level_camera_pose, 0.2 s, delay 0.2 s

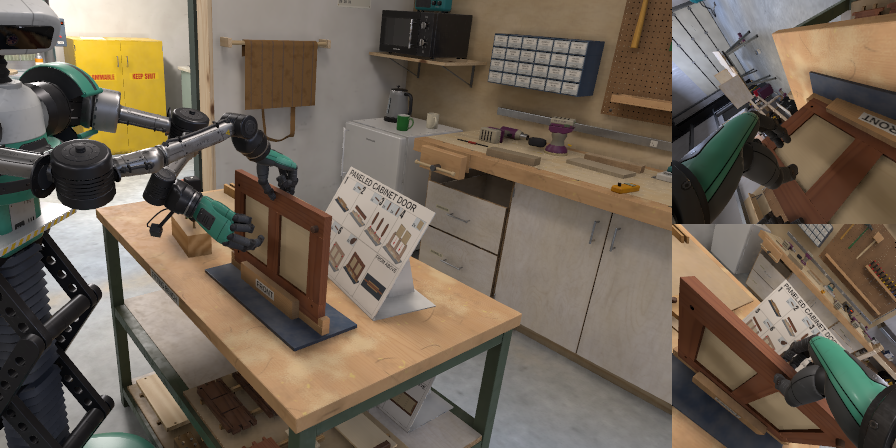R -119 420 1228, 6 100 6, 67 -9 74, 12, tips 20 43 120, 22 72 125, 3 68 124, -10 40 66, -21 39 60. L -160 475 1123, 74 31 60, -50 -34 79, 34, tips 15 -22 125, 24 -71 126, 6 -71 126, -10 -40 66, -21 -39 59. Base. Camera 700, 2 37 93, 100 -6 0
R470605557506600506567491574012t500500500i500500500m500500500r500500500l500500500 L460619531574531560450466579034t500500500i500500500m500500500r500500500l500500500 B500500500

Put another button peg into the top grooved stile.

R470605557506600506567491574000t502529482i499479493m501483493l500500499 L445620549562548562463448577034
